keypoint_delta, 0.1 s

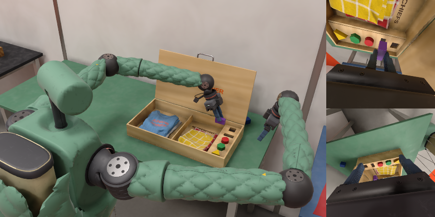R 465 961 1221, -29 94 17, -50 0 -87, 100. L 295 1018 1412, 40 88 -24, 50 1 86, 19. Base. Camera 1172, 0 56 83, 100 0 0

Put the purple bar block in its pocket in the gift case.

R500500500 L531518483502497495509497505 B500500500
